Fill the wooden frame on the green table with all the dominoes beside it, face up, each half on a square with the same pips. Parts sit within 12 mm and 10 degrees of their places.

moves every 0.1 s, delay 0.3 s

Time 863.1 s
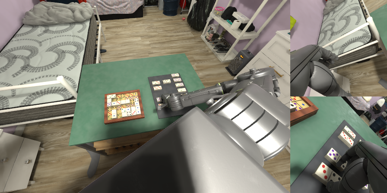C557 R532665341500600500483500599021t512516604i513562605m505536562r491534556l482533550e599578311 L373573258500600500557500418081t513510603i518411604m503410605r489410602l476412586e390550166 E465557

R500508499500501500500
R500514499t500502500i500497500
R500515498t500504500i500495500
R500510499t500504500i500495500
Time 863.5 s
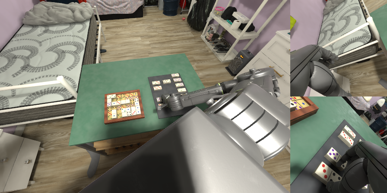C557 R532667341500600499483501599021t512516604i513562605m505536562r491534556l482533550e598579311 L373573258500600500557500418081t513510603i518411604m503410605r489410602l476412586e390550166 E465557

Rt500504500i500495500
Rt500499500i500499500
R501500499t501504499i501494498m500500499r500500499l501500499
Rt501509498i501490497m500500497r500500497l501500498
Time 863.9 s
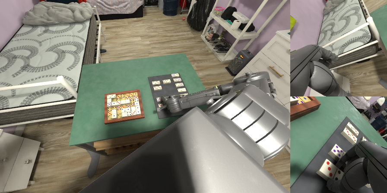C557 R532670341500600499484501599016t512519604i512558606m505536562r491534556l482533550e597582310 L373573258500600500557500418081t513510603i518411604m503410605r489410602l476412586e390550166 E465557

Rt501512498i501489497
R501497499m500500497l501500498
R500483499t501512498i502489498m500500497r500500498l500500498
R498468500r500500498
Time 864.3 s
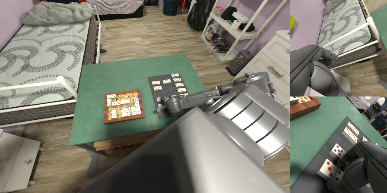C557 R532670341500600499484501599015t513519604i513557605m505537560r491534554l482533548e597582310 L373573258500600500557500418081t513510603i518411604m503410605r489410602l476412586e390550166 E465557

R488466503m500500497r500500498l500500498
R474473507e491502509
R454483513m500500498r500500498l500501498e477525511
R439488517m500500498r500500498
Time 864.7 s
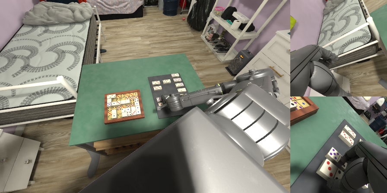C557 R531662341500600500484501599014t513520604i513557606m505537557r491534551l482533546e599578311 L373573258500600500557500418081t513510603i518411604m503410605r489410602l476412586e390550166 E465557

R430492519
R426494518m500501498r500501498l500501498
R426496518
R426498519501499501500
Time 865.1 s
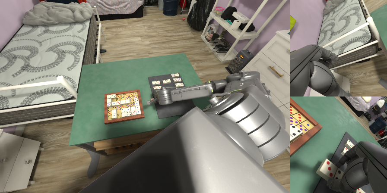C557 R509658347501600499484501599014t513520604i513557606m505537554r491534549l482534544e588589315 L373573258500600500557500418081t513510603i518411604m503410605r489410602l476412586e390550166 E465557

R426501519e430526511
R426503519r500501499e428519509
R430506518e429513507
R436508517
